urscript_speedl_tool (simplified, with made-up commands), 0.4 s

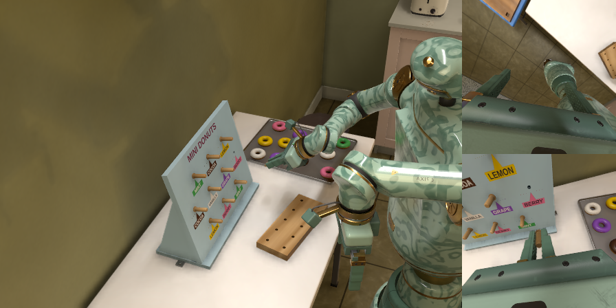R 88 1122 1456, -72 62 31, 39 0 92, 11. L 198 844 781, 0 100 0, -1 0 100, 110. Base. Camera 1279, -2 60 80, 100 4 0

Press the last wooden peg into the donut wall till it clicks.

right: speedl(in_tool([0.107, -0.007, 0.063, -0.01, 0.72, 0.01]), a=5)
right: rq_move(255)
left: speedl(in_tool([0.000, 0.000, 0.000, 0.00, 0.00, 0.00]), a=5)
left: rq_move(0)
set_base([0.000, 0.000, 0.000])
